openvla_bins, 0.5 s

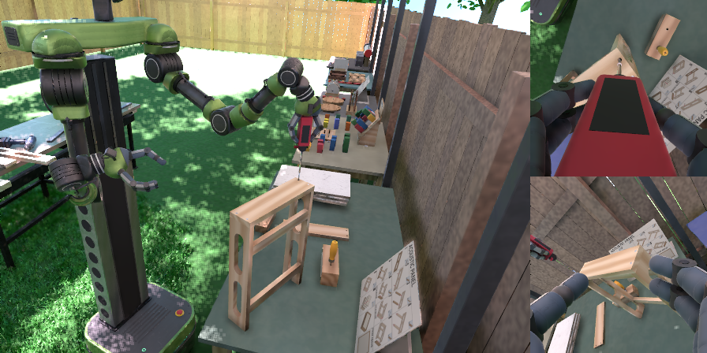R -310 -11 1008, 96 26 7, -20 88 -43, 54, tips 0 -36 145, 12 35 146, -12 35 146. L 136 -135 1244, -7 89 45, 99 1 14, 35, tips 0 26 143, 12 -26 146, -12 -26 146. Base. Camera 1867, 6 -89 -46

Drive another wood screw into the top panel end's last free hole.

128 128 128 128 128 128 111 128 128 128 128 128 128 128 128 128 128 132 131 128 128 128 40 128 128 128 128 128 128 128 128 128 128 128 128
